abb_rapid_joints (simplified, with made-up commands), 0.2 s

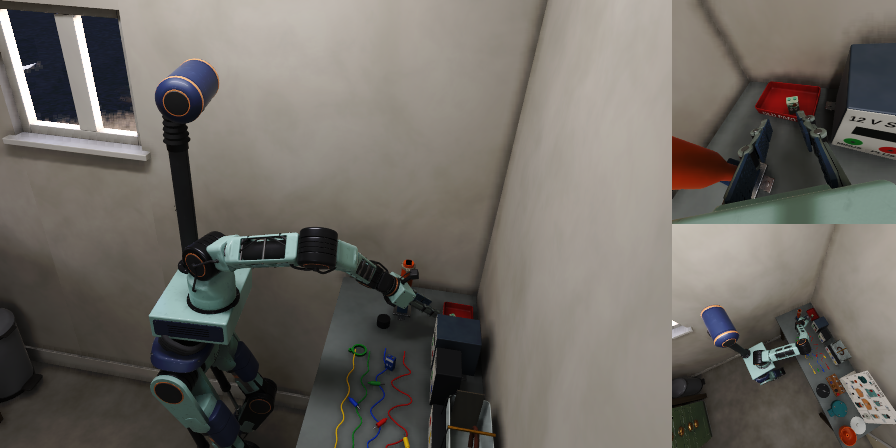R joints 25 64 50 110 -157 33 -66, 672 207 91, 72 33 -61, 42 -91 0, 45. Torso joints 383. Base. Camera 473 -1111 1186, -8 85 -52, 99 12 4
MoveAbsJ [24.6,63.8,50.1,109.6,-157.1,33.2,-66.0], v10, fine, tool0;
g_MoveTo 45.4;
Set_torso [382.6];
Set_base [0.0,0.0,0.0];

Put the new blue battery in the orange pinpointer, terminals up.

MoveAbsJ [36.0,66.9,56.3,118.5,-161.2,32.0,-75.1], v300, fine, tool0;
Set_torso [384.0];
Set_base [-0.1,0.0,0.0];
